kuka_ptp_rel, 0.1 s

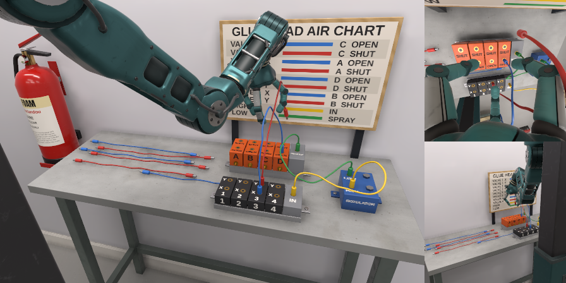R joints 22 40 85 33 -110 106, 574 -168 192, 8 -20 -98, -45 -88 15, 66, tips 0 -42 148, 36 21 149, -36 21 148. Torso joints 766. Base. Camera -189 -326 534, 80 35 -48, 37 -93 -5

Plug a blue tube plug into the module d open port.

PTP_REL {A1 -2.10, A2 -0.68, A3 0.75, A4 -0.70, A5 0.85, A6 1.58}
GRIP(65.2)
